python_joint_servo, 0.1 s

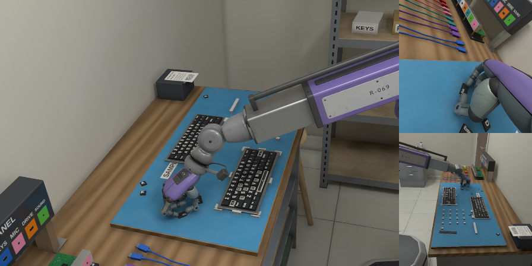R joints -1 71 131 23 -39 -37, 726 69 11, 0 0 -100, 91 41 0, 5, tips 18 30 104, 18 64 104, 7 35 84, -9 31 76, -18 32 68. Torso joints 706. Base. Camera 597 1015 872, 5 -84 -54, -100 -1 -8
arm.servo_j([-0.015, 1.247, 0.131, 0.394, -0.677, -0.643])
arm.gripper.move(0.005)
arm.move_thumb(0.018, 0.030, 0.104)
arm.move_index(0.018, 0.064, 0.104)
arm.move_middle(0.007, 0.035, 0.084)
arm.move_ring(-0.009, 0.031, 0.076)
arm.move_little(-0.018, 0.032, 0.068)
torso.move(0.706)
base.move(0.000, 0.000, 0.000)

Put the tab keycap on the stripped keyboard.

arm.servo_j([-0.016, 1.258, 0.129, 0.386, -0.688, -0.634])
arm.gripper.move(0.000)
arm.move_thumb(0.018, 0.034, 0.103)
arm.move_index(0.019, 0.061, 0.103)
arm.move_middle(0.007, 0.033, 0.080)
arm.move_ring(-0.009, 0.030, 0.072)
arm.move_little(-0.017, 0.031, 0.064)
